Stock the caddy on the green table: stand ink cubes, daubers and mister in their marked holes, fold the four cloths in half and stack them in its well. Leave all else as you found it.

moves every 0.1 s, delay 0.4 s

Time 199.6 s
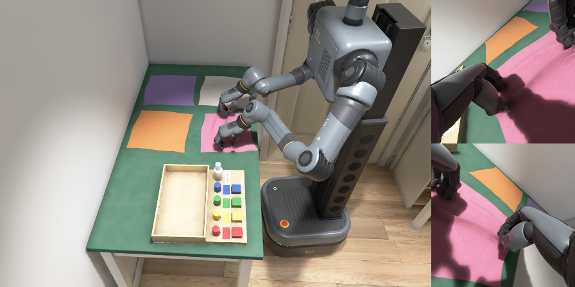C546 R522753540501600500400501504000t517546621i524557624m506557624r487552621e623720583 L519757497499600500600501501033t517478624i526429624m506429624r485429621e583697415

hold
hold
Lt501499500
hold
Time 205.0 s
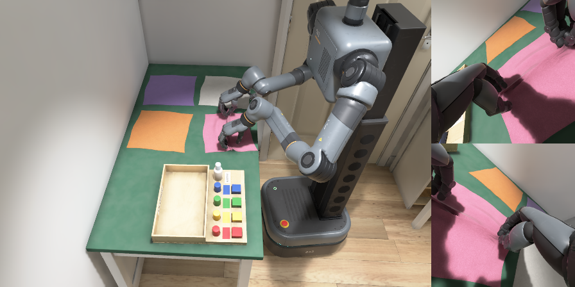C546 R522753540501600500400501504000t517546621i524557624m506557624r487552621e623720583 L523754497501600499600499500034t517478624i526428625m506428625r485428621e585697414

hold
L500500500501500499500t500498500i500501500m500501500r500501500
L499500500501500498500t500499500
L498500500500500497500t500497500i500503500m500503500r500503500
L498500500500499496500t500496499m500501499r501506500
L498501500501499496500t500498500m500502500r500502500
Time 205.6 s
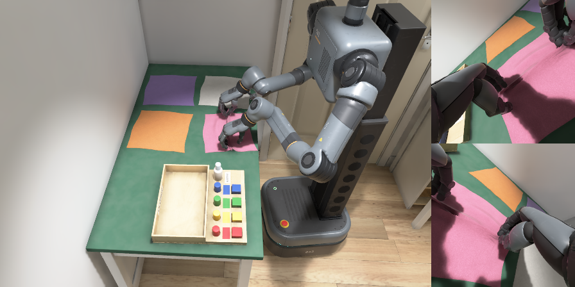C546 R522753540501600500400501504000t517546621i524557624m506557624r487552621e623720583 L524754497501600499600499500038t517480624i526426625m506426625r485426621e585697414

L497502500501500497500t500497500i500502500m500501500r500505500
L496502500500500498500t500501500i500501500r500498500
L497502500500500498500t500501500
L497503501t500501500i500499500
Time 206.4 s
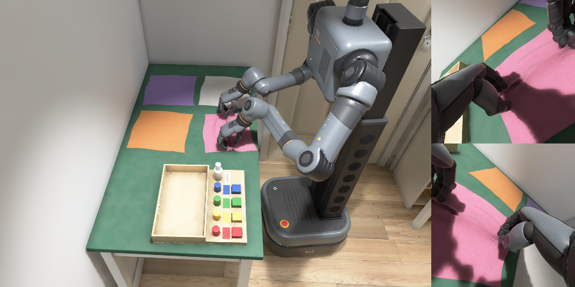C546 R522753540501600500400501504000t517546621i524557624m506557624r487552621e623720583 L522755497510600501600490501031t517477623i526430625m506429625r485430621e583696415

hold
L500501500
L500502500500500499500
L500502500
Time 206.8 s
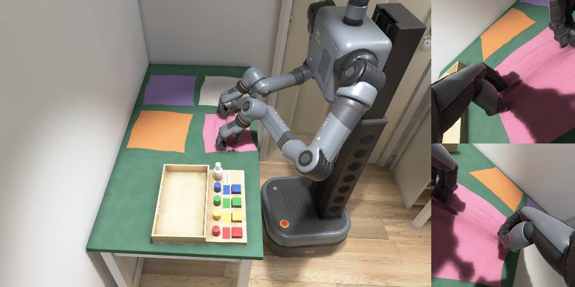C546 R522753540501600500400501504000t517546621i524557624m506557624r487552621e623720583 L521756497510600501600490501032t517477623i526429625m506429625r485429621e583697415

L499503500
L497503500
L496503500
L496503500
L496503499
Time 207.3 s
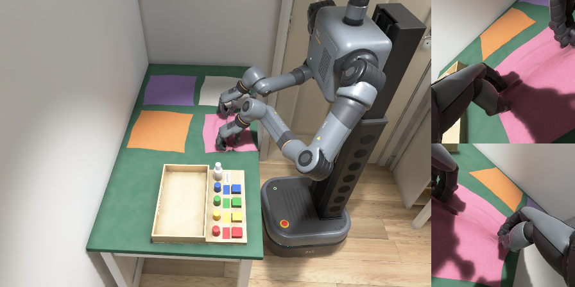C546 R522753540501600500400501504000t517546621i524557624m506557624r487552621e623720583 L521756497510599501599490501031t517477623i526430625m506429625r485429621e582697416

L496503499500500500500i500494501
L497503499500500502500m500497501
L498503499500500504500i501492501m500496501
L499503499499500504500i501491502m500496502
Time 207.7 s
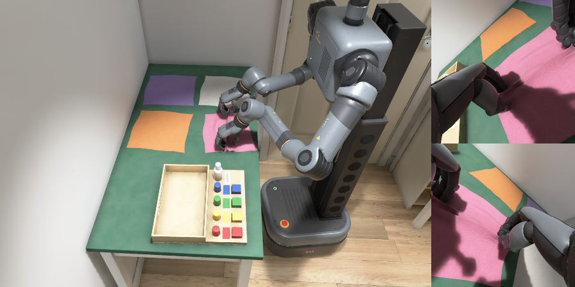C546 R522753540501600500400501504000t517546621i524557624m506557624r487552621e623720583 L520757497510599501599490501028t517477623i525434624m506431624r485429621e582697416

L500504499499500504500i501491502m500495502
L500504499500500505500
L500504499500499504500i501491501
L499503499500499502500m500495501
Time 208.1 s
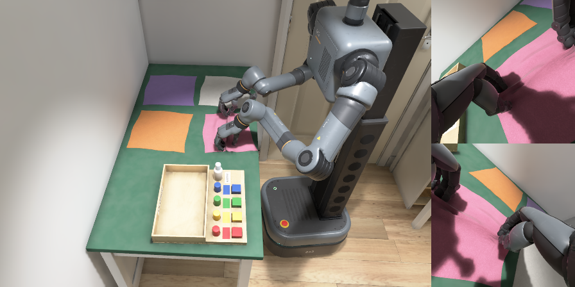C546 R522753540501600500400501504000t517546621i524557624m506557624r487552621e623720583 L519757497506600501600494501029t517477623i525433624m506431624r485429621e583697416

hold
hold
L499503499
hold
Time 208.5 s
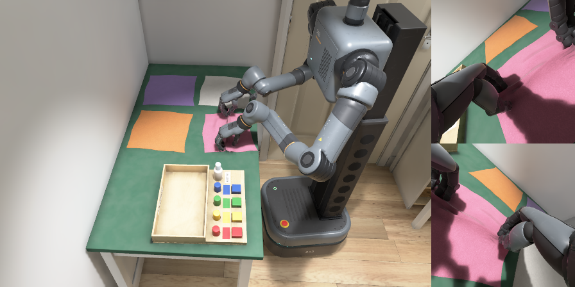C546 R522753540501600500400501504000t517546621i524557624m506557624r487552621e623720583 L519757497499600501600501501031t517477623i526430625m506430624r485429621e584698416

Li500496501
hold
Li500497501
Lm500497502
L498503499499500498500i500497501
L498502499499500496500m500498501
L497502499500500494500i500498500
L496502499500500494500
L494503499
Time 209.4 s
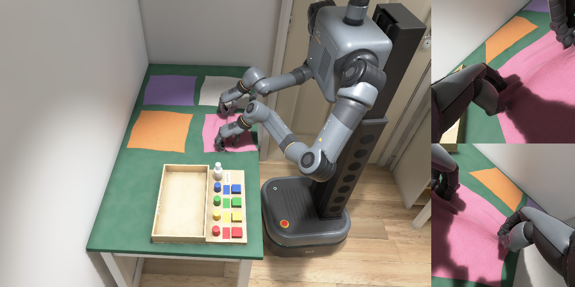C546 R522753540501600500400501504000t517546621i524557624m506557624r487552621e623720583 L519757497499600501600501501033t517477623i526428625m506428625r485429621e585698416

L493503499
L492503499
L492503499
L492503499
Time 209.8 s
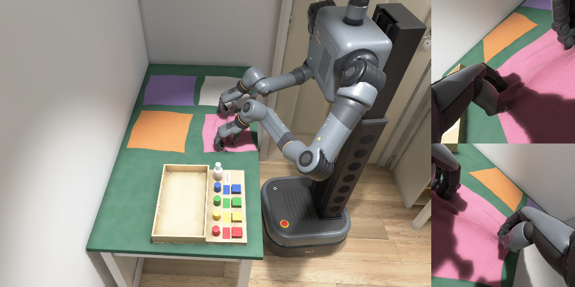C546 R522753540501600500400501504000t517546621i524557624m506557624r487552621e623720583 L519757497505600501600495501031t517477623i526429625m506429625r485429621e583697416

L492503499
L491503499i500494501m500495501
L491503499
L492503499
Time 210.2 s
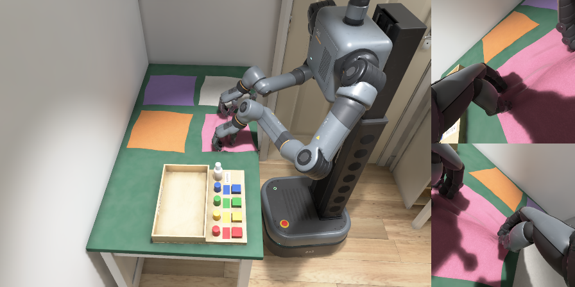C546 R522753540501600500400501504000t517546621i524557624m506557624r487552621e623720583 L516757497506600500600494501030t517477623i526431624m506430624r485429621e582697417

L492503498i501493502m500495502
hold
hold
hold
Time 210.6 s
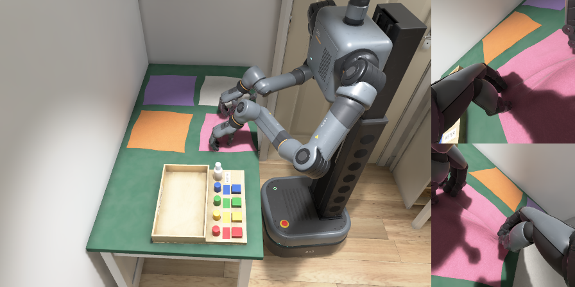C546 R522753540501600500400501504000t517546621i524557624m506557624r487552621e623720583 L514757497506600500600494501030t517477623i526431624m506430624r485429621e580697418

L498501499i501493501
hold
L498500499i501494500m500498501
L500498499m500498500
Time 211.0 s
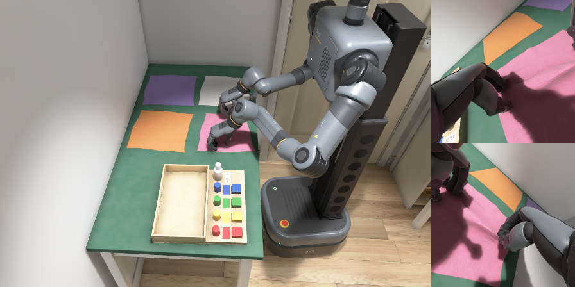C546 R522753540500600500400501504000t517546621i524557624m506557624r487552621e623720583 L512756497506600500600494501031t517477623i526431625m506429625r485429621e580697418

L503497500500500501500i500498499m500499500
L506497500500500502500i500504499m500501499
L507499500500500503500i500505499m500503499
L508499500500500503500i500505500
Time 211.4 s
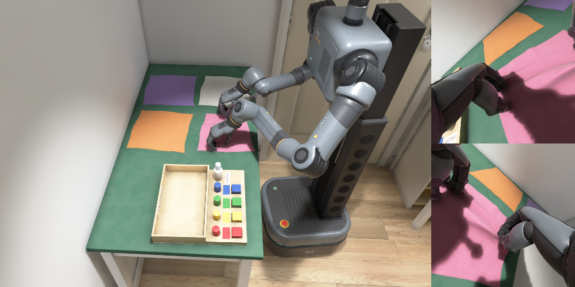C546 R522753540501600500400501504000t517546621i524557624m506557624r487552621e623720583 L511756497506600500600494501035t517477623i526425626m506427626r485429621e579697418

L507500500500500503500
L506501501500500503500
L505501501
L503500500500500501500
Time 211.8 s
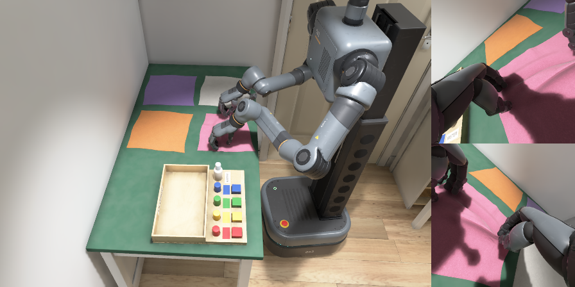C546 R522753540501600500400501504000t517546621i524557624m506557624r487552621e623720583 L514755497503600500600497501033t517477623i526428625m506428625r485429621e581697417

hold
hold
L500500500
hold
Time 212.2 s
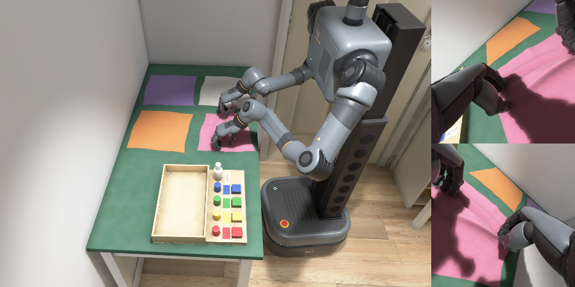C546 R522753540501600500400501504000t517546621i524557624m506557624r487552621e623720583 L516755497499600500600501501031t517477623i526430625m506429625r485429621e583698416

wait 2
L501501500
L501502500
L501502501
L501502501499500501500
L502502500
hold
L501501500
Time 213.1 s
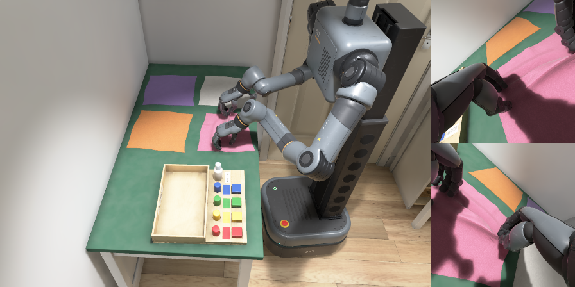C546 R522753540501600500400501504000t517546621i524557624m506557624r487552621e623720583 L516756497499600500600501501031t517477623i526430625m506429625r485429621e584698416

hold
hold
hold
L500501501
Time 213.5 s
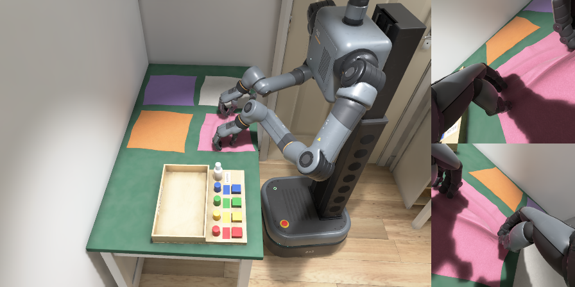C546 R522753540501600500400501504000t517546621i524557624m506557624r487552621e623720583 L517756497498600499600502501031t517477623i526430625m506429625r485429621e584699417

L500502501
L500503500
L500504500
hold
Li500499500
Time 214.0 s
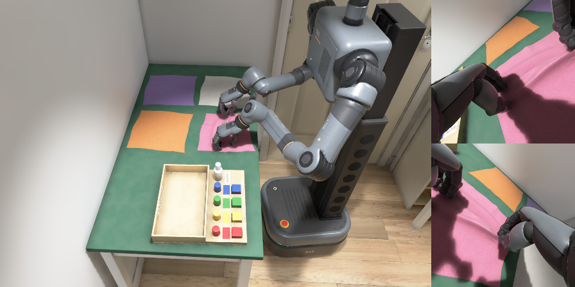C546 R522753540501600500400501504000t517546621i524557624m506557624r487552621e623720583 L517757497498600499600502501031t517477623i526430625m506429625r485429621e584699417

hold
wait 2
Lm500501500
hold
hold
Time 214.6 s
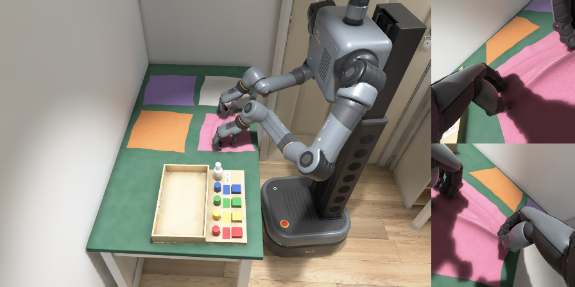C546 R522753540501600500400501504000t517546621i524557624m506557624r487552621e623720583 L517757497498600500600502501031t517477623i526430625m506429625r485429621e584699417

L501504500t500497500i500501500r500504500
L502504500t501490498i500505499m500503499r501506500
L503504500t502480495i499511497m500506498
L503504499t504469490i499517495m500509497r500504500
L504503499t503473489i499518494m500509497
L504502499t502483493i499512496m500507498r500503500
L503502500t501490497i499510498m500505500r500504500
L502503500t500494498i499508498m500504500r500504500
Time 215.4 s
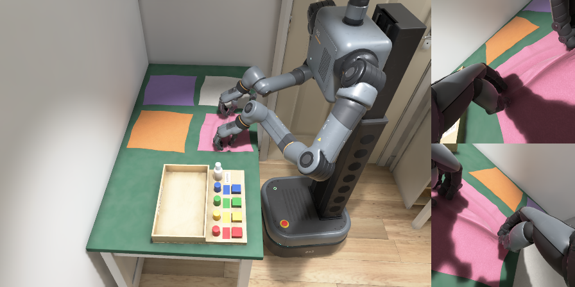C546 R522753540501600500400501504000t517546621i524557624m506557624r487552621e623720583 L517757497498600500600502501014t518465621i525435623m506434623r486435621e584699417

Lt500498500i499507499r500504500
Lt499501501i500505500m500503500r500504500
Lt499504502i500503500m500502500
L502505500t499505502i500502500r500502500
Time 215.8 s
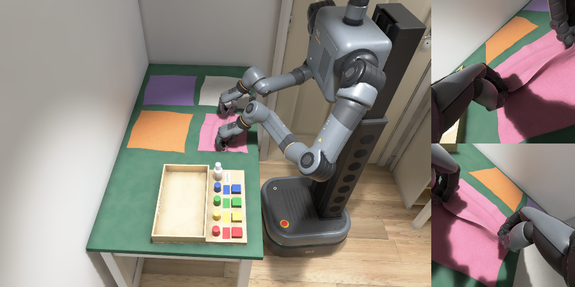C546 R522753540501600500400501504000t517546621i524557624m506557624r487552621e623720583 L518757497498600500600502501000t519455619i525440623m506438623r486439621e585699417

Lt499506502i500501500r500502500
Lt499505502i500500501m500500501
Lt499511502i501493501m500495501r499492500
L501504500500500497500t500510502i501490501m500494501
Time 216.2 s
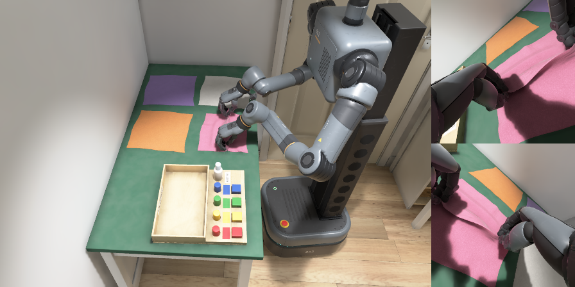C546 R522753540501600500400501504000t517546621i524557624m506557624r487552621e623720583 L518757497497600500600503501001t518458620i525441623m506440623r487443621e585699417

L499503500500500495500t500510502i501489502m500493501r499491500
L497502500500500494500t500511502i501489502m500493501r499494500
L495502499500500494500t500511501i501488502m500492501
L493502499500500495500t500508500i501485501m500491501r500496500
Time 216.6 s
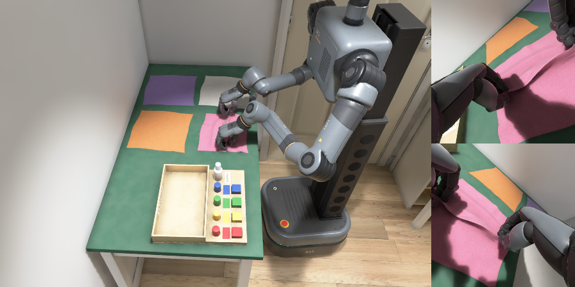C546 R522753540501600500400501504000t517546621i524557624m506557624r487552621e623720583 L518757497497600500600503501008t517464622i525440624m506439624r486440621e585699417

L493502499t500503500i501485502m500492502
L493502500499500498500t500501500i501484502m500491502r500496500
L493502499i501485502
L493503499t500502500i502484501m500490501r500496500
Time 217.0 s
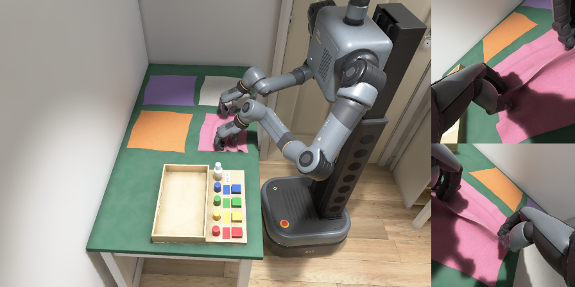C546 R522753540500600500400500504000t517546621i524557624m506557624r487552621e623720583 L518757497505600500600495501025t517476624i525436624m506433624r486432621e584699417

R499501500500500499500 L493503499i501486500
L492503498i501486500
L492503498i501489500
L493502499i501492501
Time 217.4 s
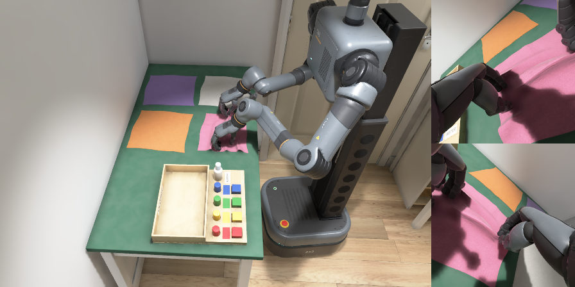C546 R522753540500600500400500504000t517546621i524557624m506557624r487552621e623720583 L516756497507600500600493500035t517478624i526428625m506427625r485428621e582698418

L493502499m500498501
Li500495501
Li500496500m500501500
Li500497500
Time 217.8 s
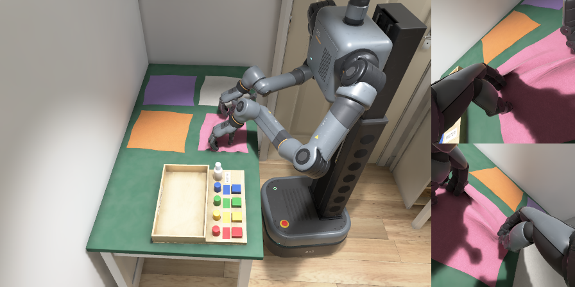C546 R522753540501600500400501504000t517546621i524557624m506557624r487552621e622720583 L514756497507600499600493500042t517480624i526421624m506423625r485426621e581698419

Li500497500m500501500
L498502499i500498500m500501500
Li500498500m500502500
Li500499501
L500500500i500499501m500502500
L500500499i500500501
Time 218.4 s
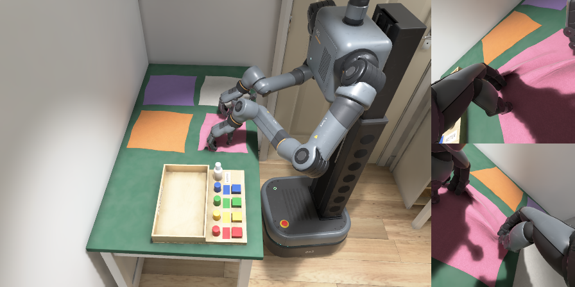C546 R522753540501600500400501504000t517546621i524557624m506557624r487552621e622720583 L513756497507600500600493500041t517480624i526422625m506423625r485426621e580698419

L499500499
L498498499i500501500
L497498499500500500500i500503499m500501500
L497498501501501502500
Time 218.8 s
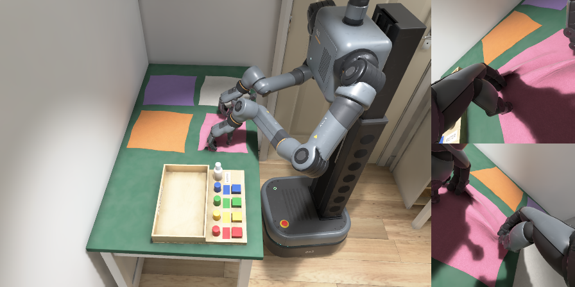C546 R522753540501600500400501504000t517546621i524557624m506557624r487552621e622720583 L513756498507600499600493501040t517480624i526423625m506425625r485426621e580698419

L496499502501501504500t500499500i500503500m500501500r500501500
L496500502500501504500
L496500502500501504500t500497500i500501500m500501500r500505500
L496500501500501503500t500499500r500501500
